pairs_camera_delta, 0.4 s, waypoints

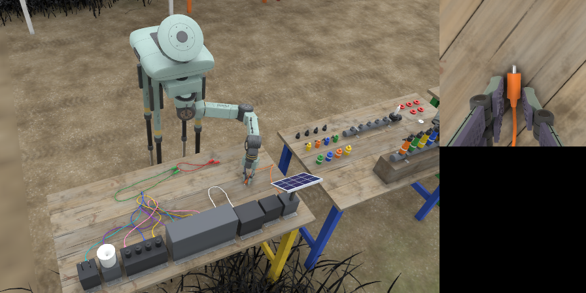R 154 179 2042, -10 84 54, -90 -31 31, 21. Base. Camera 2399, 7 -70 -71

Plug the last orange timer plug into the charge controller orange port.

position x=+0 y=+1 z=+1 rotation rx=+0.0 ry=+0.1 rz=+0.5 grip=-21 | base forward=+0 left=+0 turn_left=+0.0
